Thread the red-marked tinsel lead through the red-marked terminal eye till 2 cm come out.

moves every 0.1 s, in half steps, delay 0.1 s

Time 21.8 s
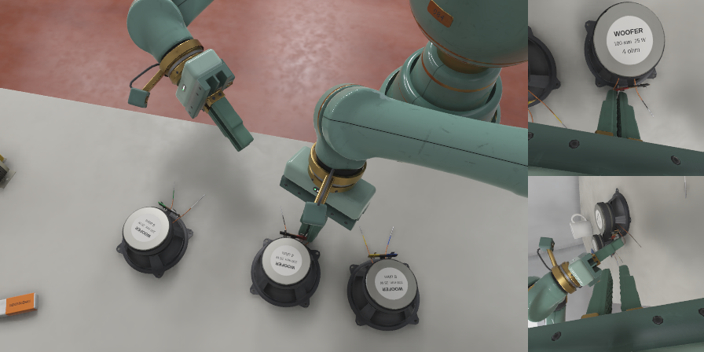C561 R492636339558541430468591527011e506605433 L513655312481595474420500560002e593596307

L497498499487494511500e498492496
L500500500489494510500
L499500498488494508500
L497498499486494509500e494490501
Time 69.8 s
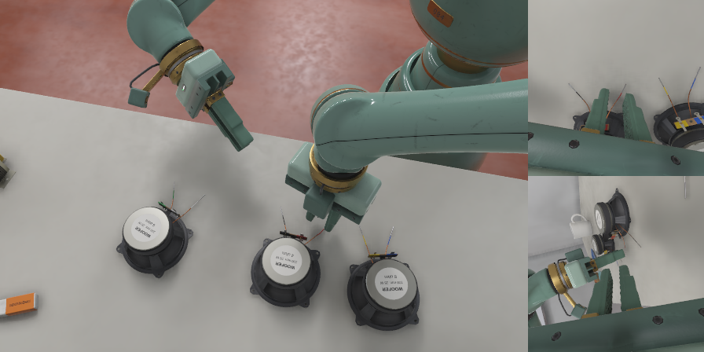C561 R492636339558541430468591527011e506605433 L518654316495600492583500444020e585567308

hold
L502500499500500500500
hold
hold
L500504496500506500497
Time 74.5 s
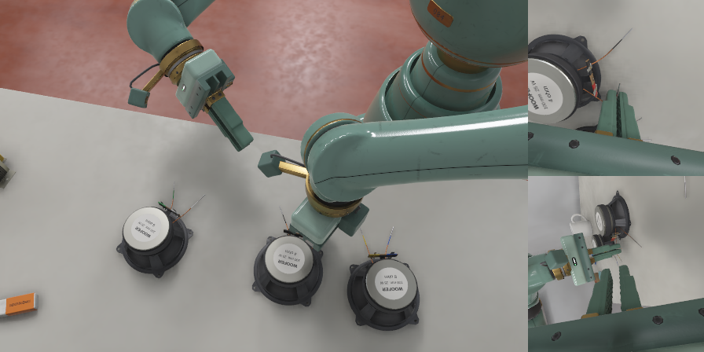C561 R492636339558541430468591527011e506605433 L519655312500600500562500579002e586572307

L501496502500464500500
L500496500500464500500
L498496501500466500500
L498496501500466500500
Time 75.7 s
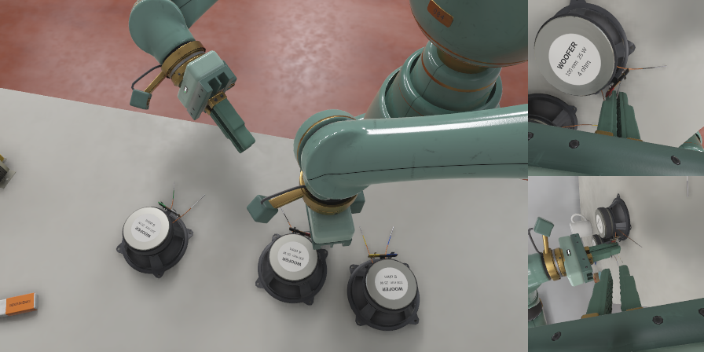C561 R493636339558541430468591527011e507605432 L517654312500600500487500599002e585573308

R534514475 L497498504500464500500
R539518470 L499498503499466498500
R539518470 L499498503499468498500
R542518471 L499498503500466500500
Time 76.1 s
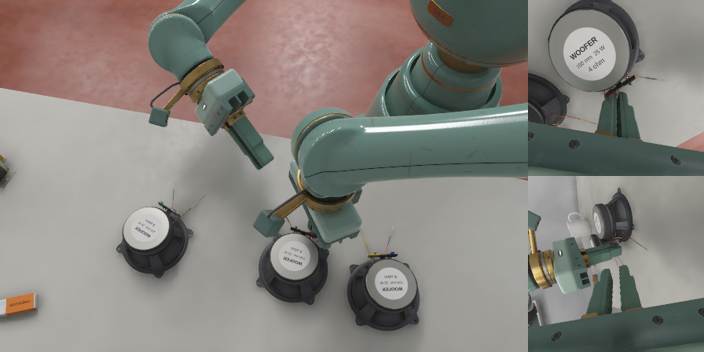C561 R500640333559541430468591527011e510607429 L516654313500600500461500592002e585574308

R540518472 L499498503500466500500
R539516470 L499500503500464500500
R537514471 L497500504500464500500
R530512479 L500500504500470500500
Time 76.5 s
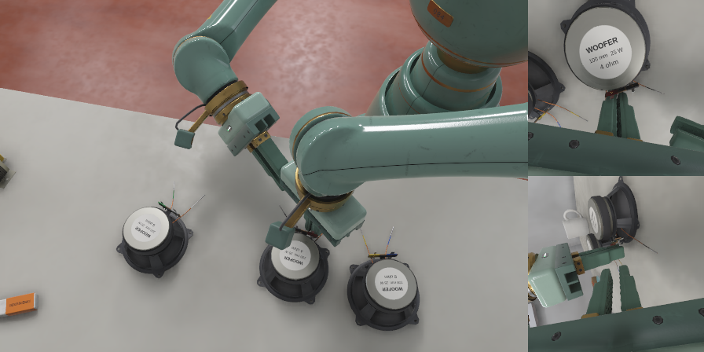C561 R509644326559541430468591526011e515607424 L516654313499600500438500578002e584575308

R518508487 L500500504501478497500
R508504494
L501500502500496500500
hold
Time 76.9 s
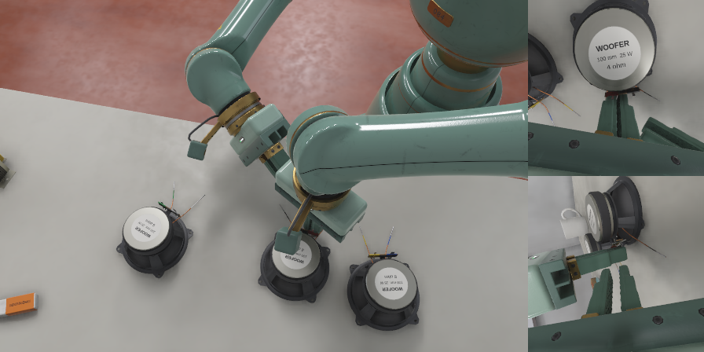C561 R512645323558541430468591526011e518605421 L515654314500600500428500569002e584575309

hold
R493494508 L501500502502502499513
R483490515 L501498502
R480490519 L501496502500500500500
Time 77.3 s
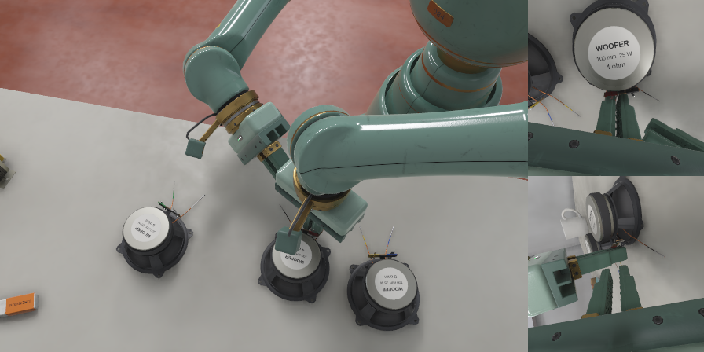C561 R511645324558541430468591527011e518606422 L515654314500600500428500569015e584575309

R481488516 L503492501
R489492510 L506488504e501486497
L509486509
L511486513
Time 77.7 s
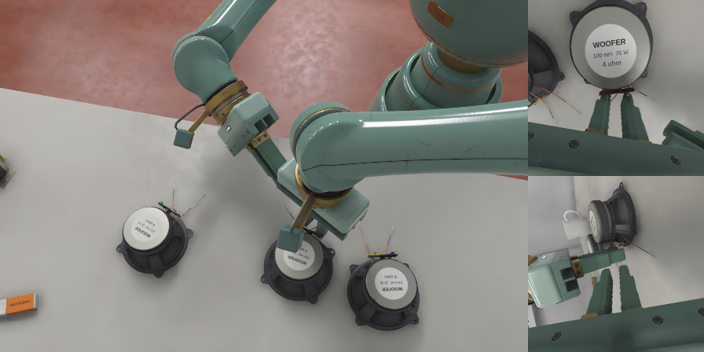C561 R507643327558541430468591527011e515607425 L516653314500600500428500569015e584574308

L517488516
L517490516
L512492512
R501498502 L505494506
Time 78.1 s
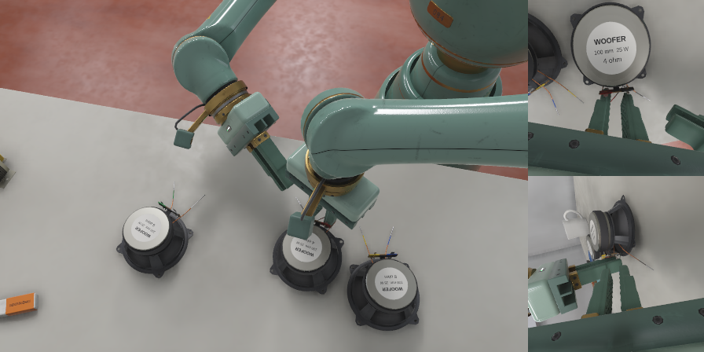C561 R507643327558541430468591527011e515607425 L519651317499600500428500569015e587572307

hold
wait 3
L500500500
L499504498
L496506497
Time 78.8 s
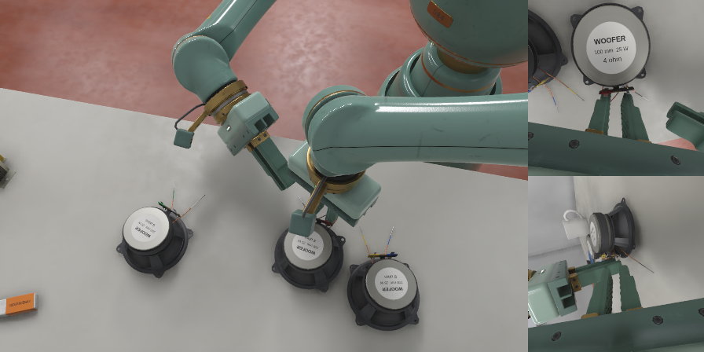C561 R507643327558541430468591527011e515607425 L519651317500600500428500569015e587572307

L496506495
L496506495
L498506496
L498506496
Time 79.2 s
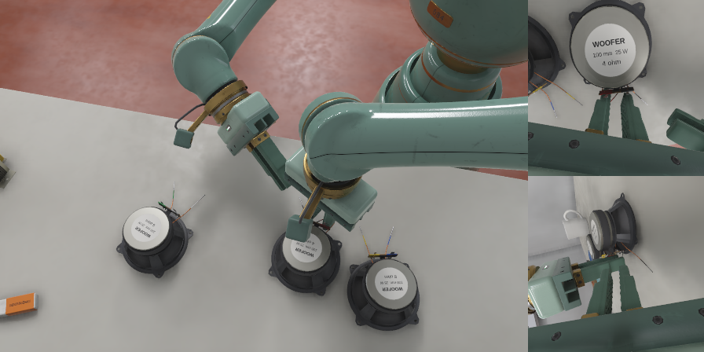C561 R507643327558541430468591527011e515607425 L518653317500600500428500569015e586573307

L496504495
L495500494
L495498494
L493500495
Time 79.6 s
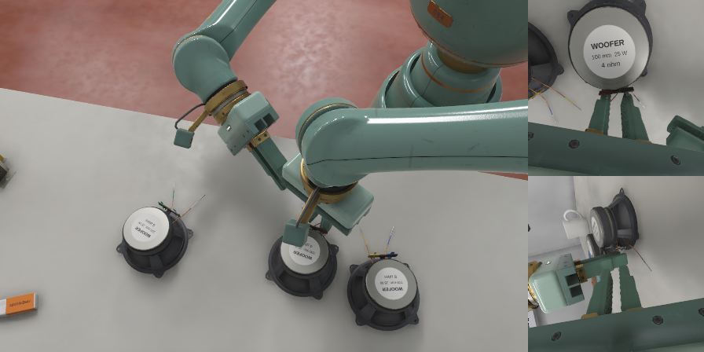C561 R507643327558541430468591527011e515607425 L517654315500600500428500569015e585574308

L492500493
L495498494
L495498494
L495500494
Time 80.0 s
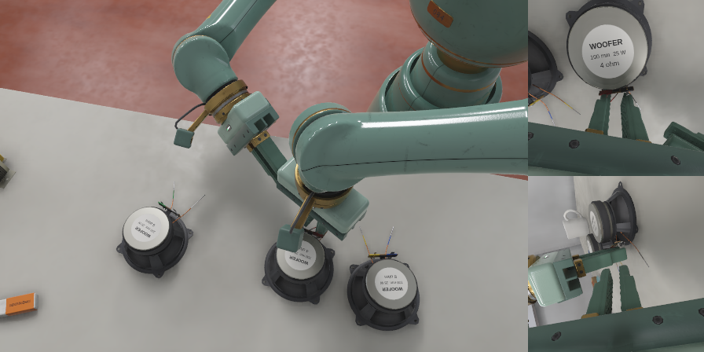C561 R507643327558541430468591527011e515607425 L516654314500600500428500569015e584574309

hold
hold
hold
R495496504 L500500500500510500500
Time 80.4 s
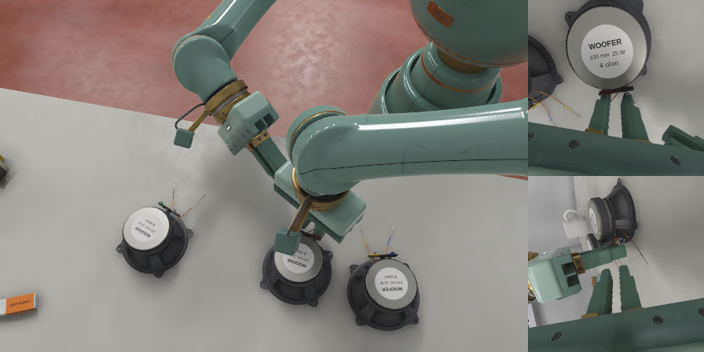C561 R507643327558541430468591527011e515607425 L515654313500600500428500569015e583574309

R487492511 L501500502500520500500
R476488520 L503500505500528500500
R468484526 L503498505502534499500
R465482528 L502498508502536499500
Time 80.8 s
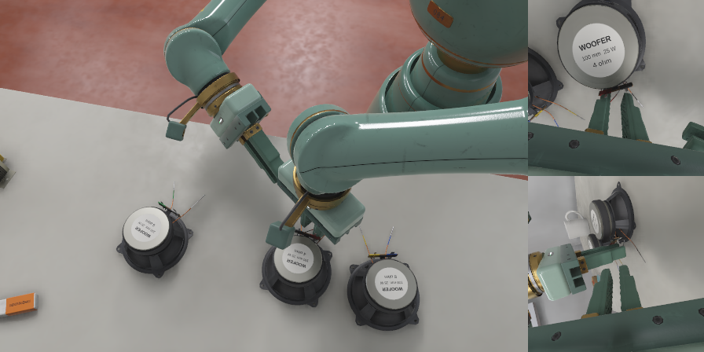C561 R504641330558541430468591527011e513608427 L515654314500600499440500580015e583574309

R465482528 L501498506501536502500
R473484522 L503498505501536502500
R485490516 L504498505500536500500
R493494508 L504498503500536500500
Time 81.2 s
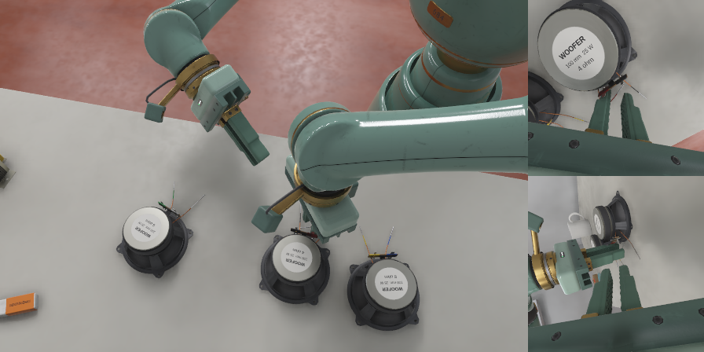C561 R497638335558541430468591527011e509607430 L515654315500600500464500593015e583573309

L504498503500536500500
L503498501500536500500
L504498500500536500500
L504496500500536500500
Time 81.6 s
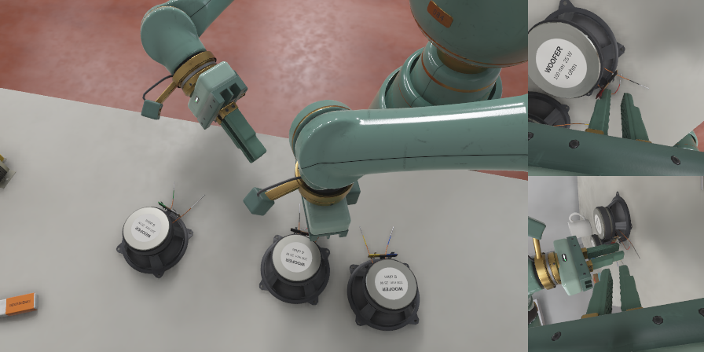C561 R496638336558541430468591527011e508607431 L516654315500600500491500600015e583573309

L504494500500534500500
L503492501501528502500
L503494501501522502500
L503496501500514500500
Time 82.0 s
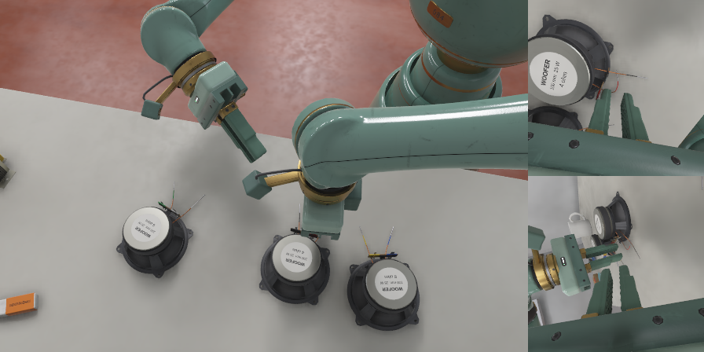C561 R496638336558541430468591527011e508607431 L517652315500600500515500599015e584572308

hold
hold
hold
L500500500498496501494
L496500502496494502500
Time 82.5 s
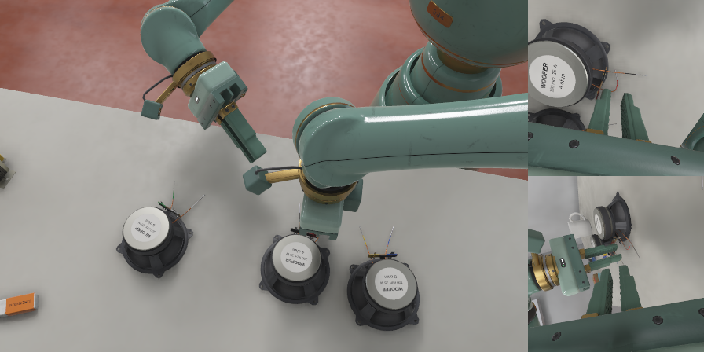C561 R496638336558541430468591527011e508607431 L517652315500600500519500598015e584571308

L493502503494492501500
L494504505492488502500
L495506503495490503500
L496506502496496502500
